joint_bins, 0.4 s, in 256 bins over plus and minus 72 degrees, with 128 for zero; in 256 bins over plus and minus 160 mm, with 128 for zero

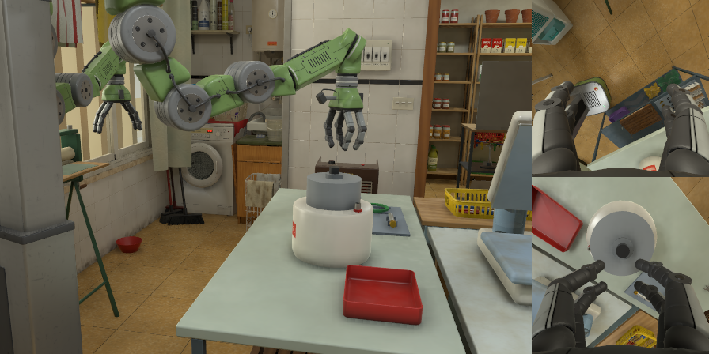R joints 28 30 66 18 62 -150 -25, 562 -450 316, 0 1 -100, 51 86 0, 42, tips 18 -29 147, 18 29 147, -18 29 147, -18 -29 147. L joints 23 9 82 27 108 162 -114, 525 387 304, 0 0 -100, 95 -31 0, 126, tips 18 74 147, 18 -74 147, -18 -74 147, -18 74 147. Torso joints 787. Base. Camera -651 -946 503, 83 51 -21, 52 -85 1

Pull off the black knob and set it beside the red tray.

127 122 126 134 124 133 126 87 128 128 128 128 128 128 128 128 128 128 128 128 128 128 128 128 128 128 128 223 128 118 128 128 138 128 128 138 128 128 118 128 128 128 128 128
